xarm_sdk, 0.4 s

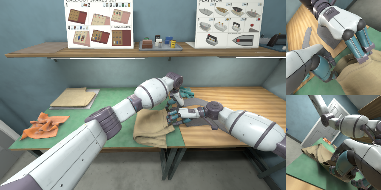R 673 -191 838, 11 56 -82, 5 82 57, 23, tips 21 36 153, 30 79 154, 6 80 154. L 793 -199 839, 16 39 -90, 5 91 41, 22, tips 21 -37 153, 30 -79 155, 6 -79 154. Base. Head 0 37. Camera 224 0 1403, 80 0 -60, 0 -100 0
right.set_servo_cartesian([673.4, -191.2, 838.2, 145.3, 3.6, 174.4])
right.set_gripper_position(163)
right.move_thumb(21.3, 36.2, 153.4)
right.move_index(29.9, 79.2, 154.1)
right.move_middle(5.8, 79.6, 154.4)
left.set_servo_cartesian([793.5, -198.6, 839.3, 155.8, 7.4, 173.4])
left.set_gripper_position(158)
left.move_thumb(21.2, -36.7, 153.1)
left.move_index(29.7, -79.0, 154.6)
left.move_middle(5.8, -79.4, 154.4)
base.move(0.0, 0.0, 0.0)
head.move(0.0, 37.1)

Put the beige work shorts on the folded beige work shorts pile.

right.set_servo_cartesian([672.3, -219.0, 845.0, 145.4, 3.6, 174.4])
right.set_gripper_position(161)
right.move_thumb(21.3, 36.5, 153.4)
right.move_index(29.9, 79.3, 154.3)
right.move_middle(5.9, 79.7, 154.5)
left.set_servo_cartesian([792.1, -225.8, 845.6, 156.3, 7.5, 173.4])
left.set_gripper_position(160)
left.move_thumb(21.1, -36.4, 153.1)
left.move_index(29.7, -79.1, 154.6)
left.move_middle(5.9, -79.3, 154.6)
